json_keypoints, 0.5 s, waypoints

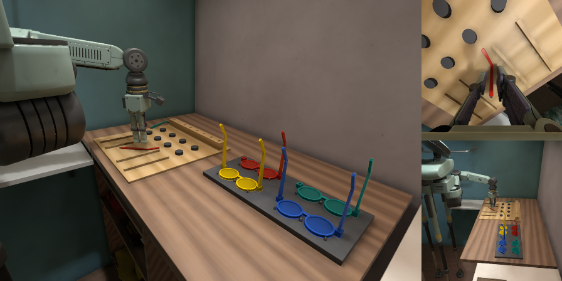R 520 268 860, 0 0 -100, -74 -67 0, 20. Base. Camera 207 -403 1135, 64 67 -37, 73 -68 3
{"arm": {"points": [519.5, 267.9, 979.5, 534.6, 281.3, 859.5, 504.8, 254.6, 859.5]}, "base": [0.0, 0.0, 0.000]}

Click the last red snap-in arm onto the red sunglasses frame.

{"arm": {"points": [520.0, 268.2, 947.7, 535.2, 281.4, 827.7, 505.3, 254.9, 827.7]}}
